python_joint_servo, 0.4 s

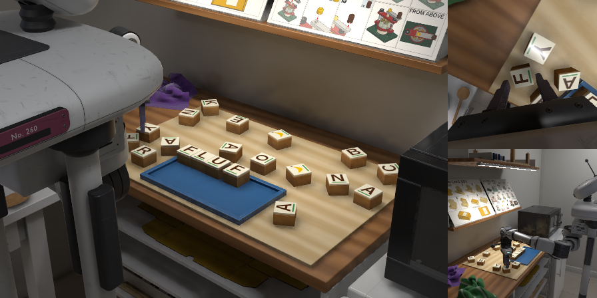R joints -94 101 83 106 77 94 -58, 607 306 916, 0 0 -100, 71 -71 0, 54. Torso joints 552. Base. Camera -408 -843 1624, 69 57 -45, 64 -77 0
arm.servo_j([-1.641, 1.771, 1.444, 1.851, 1.344, 1.637, -1.015])
arm.gripper.move(0.054)
torso.move(0.552)
base.move(0.000, 0.000, 0.000)

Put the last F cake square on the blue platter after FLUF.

arm.servo_j([-1.645, 1.750, 1.472, 1.871, 1.372, 1.612, -1.023])
